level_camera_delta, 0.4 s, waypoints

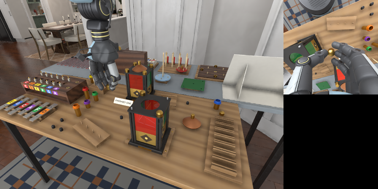R -147 286 556, -1 100 2, -70 -2 71, 20, tips 0 -21 176, 30 11 176, 0 22 178, -30 13 176. Base. Camera 541, -2 53 85, 100 4 0

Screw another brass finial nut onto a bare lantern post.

R545475456499431500485t500509497i500499500m500487496r500499500 B500500500
